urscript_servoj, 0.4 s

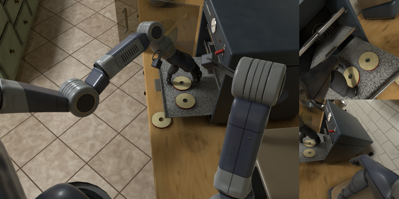R joints 35 66 -27 99 37 -116 15, 526 -274 281, 0 0 -100, 100 0 0, 96, tips 15 -12 123, 21 106 124, 4 106 125, -13 107 122, -28 104 102. L joints -17 62 20 39 12 -74 -52, 672 5 58, 1 -1 -100, -57 82 -1, 76, tips 15 -1 124, 21 -91 126, 4 -92 125, -12 -92 122, -28 -93 107. Torso joints 655. Camera 83 -352 807, 47 41 -78, 65 -76 -1
servoj([0.6038, 1.1549, -0.4635, 1.7206, 0.6473, -2.0182, 0.2689]) # right
rq_move(0) # right
set_thumb([0.015, -0.012, 0.123]) # right
set_index([0.021, 0.106, 0.124]) # right
set_middle([0.004, 0.106, 0.125]) # right
set_ring([-0.013, 0.107, 0.122]) # right
set_little([-0.028, 0.104, 0.102]) # right
servoj([-0.3018, 1.0744, 0.3456, 0.6815, 0.2039, -1.2978, -0.9096]) # left
rq_move(54) # left
set_thumb([0.015, -0.001, 0.124]) # left
set_index([0.021, -0.091, 0.126]) # left
set_middle([0.004, -0.092, 0.125]) # left
set_ring([-0.012, -0.092, 0.122]) # left
set_little([-0.028, -0.093, 0.107]) # left
set_torso([0.655])

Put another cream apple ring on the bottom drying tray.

servoj([0.6040, 1.1549, -0.4631, 1.7216, 0.6476, -2.0189, 0.2692]) # right
servoj([-0.3032, 1.0739, 0.3406, 0.7486, 0.2424, -1.4003, -0.9836]) # left
rq_move(31) # left
set_thumb([0.015, 0.002, 0.124]) # left
set_index([0.021, -0.096, 0.126]) # left
set_middle([0.005, -0.097, 0.125]) # left
set_ring([-0.012, -0.096, 0.122]) # left
set_little([-0.028, -0.097, 0.106]) # left
